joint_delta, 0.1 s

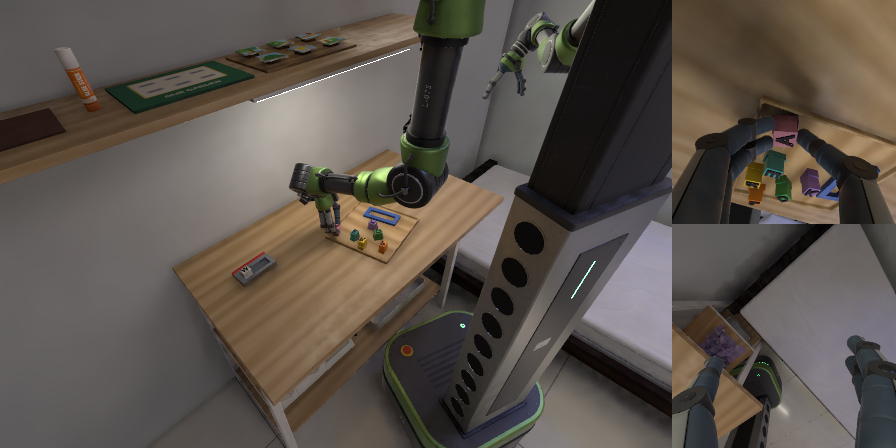R joints 37 39 57 39 -107 75, 598 -519 249, 4 -2 -100, -24 -97 1, 126, tips 0 -75 146, 12 74 147, -12 74 147. L joints 31 -4 82 43 -79 104, 386 309 37, -16 -18 -97, 76 -65 0, 22, tips 0 21 146, 12 -18 147, -12 -18 147. Torso joints 761. Base. Camera -402 592 757, 72 -26 -65, -39 -92 -6

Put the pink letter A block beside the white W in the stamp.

L500491535497481518484t500493498i500504499m500505498 B500500500
